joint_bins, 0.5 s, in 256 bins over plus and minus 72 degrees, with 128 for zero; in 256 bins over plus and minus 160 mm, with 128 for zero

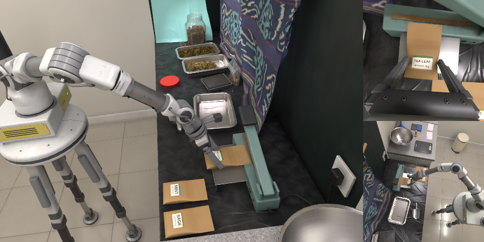R joints 43 69 36 79 -58 22 -163, 665 -208 72, 44 0 -90, 0 -100 1, 80. Torso joints 332. Camera 545 -879 798, 1 78 -63, 99 -9 -10

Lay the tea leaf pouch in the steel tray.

128 128 128 128 128 128 128 223 128
